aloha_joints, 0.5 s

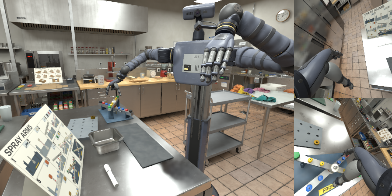R joints 85 125 -111 124 38 -59 86, 237 -606 1080, 0 1 -100, 40 -92 -1, 96, tips 15 -12 123, 24 105 125, 6 106 125, -10 41 66, -21 39 59. L joints 81 49 -53 107 63 -97 47, 563 237 1328, 0 0 -100, -100 0 0, 96, tips 15 12 123, 21 -106 124, 4 -106 125, -13 -107 122, -28 -104 102. Torso joints 890. Base. Camera 1100 383 1392, -77 -58 -26, -60 80 1
[1.411, 0.862, -0.927, 1.873, 1.096, -1.690, 0.816, 1.00, 0.015, 0.012, 0.123, 0.021, -0.106, 0.124, 0.004, -0.106, 0.125, -0.013, -0.107, 0.122, -0.028, -0.104, 0.102, 1.480, 2.180, -1.937, 2.172, 0.663, -1.028, 1.506, 1.00, 0.015, -0.012, 0.123, 0.024, 0.105, 0.125, 0.006, 0.106, 0.125, -0.010, 0.041, 0.066, -0.021, 0.039, 0.059, 0.890, 0.000, 0.000, 0.000]

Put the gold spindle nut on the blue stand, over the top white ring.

[1.418, 0.861, -0.924, 1.870, 1.100, -1.696, 0.814, 1.00, 0.015, 0.012, 0.123, 0.021, -0.106, 0.124, 0.004, -0.106, 0.125, -0.013, -0.107, 0.122, -0.028, -0.104, 0.102, 1.484, 1.909, -1.941, 1.943, 0.726, -0.926, 1.435, 0.58, 0.015, 0.016, 0.124, 0.024, 0.083, 0.125, 0.006, 0.082, 0.125, -0.010, 0.041, 0.066, -0.021, 0.039, 0.059, 0.887, 0.000, 0.000, 0.000]
